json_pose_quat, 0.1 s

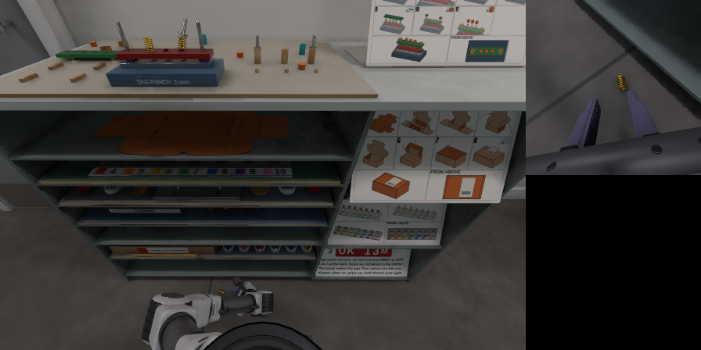R 588 141 73, 32 65 -69, 90 -45 -1, 36. Base. Head 0 42. Camera 254 0 1055, 74 0 -67, 0 -100 0
{"arm": {"position": [0.588, 0.141, 0.073], "rotation": [0.212, -0.781, -0.482, -0.336], "gripper": 0.036}, "base": [0.000, 0.000, 0.000], "head": [-0.001, 0.734]}

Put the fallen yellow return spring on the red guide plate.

{"arm": {"position": [0.594, 0.152, 0.067], "rotation": [0.214, -0.777, -0.485, -0.340]}, "head": [-0.002, 0.736]}
